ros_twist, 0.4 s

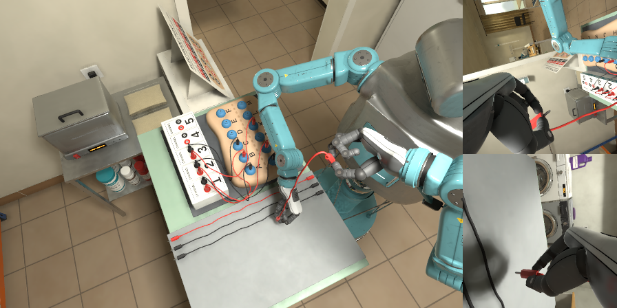R 515 -35 919, 59 3 -80, -2 100 2, 1, tips 15 34 125, 16 58 126, 7 43 74. L 481 -14 1385, 73 -42 -53, 50 87 0, 2, tips 18 -34 106, 19 -57 107, 7 -45 63. Base. Camera 757 87 1896, -22 -39 -89, -83 56 -3

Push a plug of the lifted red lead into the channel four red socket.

right_twist: {linear: {x: -0.001, y: -0.002, z: 0.011}, angular: {x: 0.00, y: 0.00, z: 0.00}}
right_gripper: {position: 0.000}
right_thumb: {thumb_x: 0.005, thumb_y: 0.028, thumb_z: -0.011}
right_index: {index_x: 0.006, index_y: -0.026, index_z: -0.011}
right_middle: {middle_x: 0.000, middle_y: 0.000, middle_z: -0.009}
left_twist: {linear: {x: 0.000, y: 0.000, z: 0.000}, angular: {x: 0.00, y: 0.00, z: 0.00}}
left_gripper: {position: 0.000}
left_thumb: {thumb_x: 0.000, thumb_y: -0.006, thumb_z: -0.002}
left_index: {index_x: 0.000, index_y: 0.005, index_z: -0.004}
left_middle: {middle_x: 0.000, middle_y: 0.000, middle_z: 0.000}
cmd_vel: {linear: {x: 0.000, y: 0.000}, angular: {z: 0.000}}
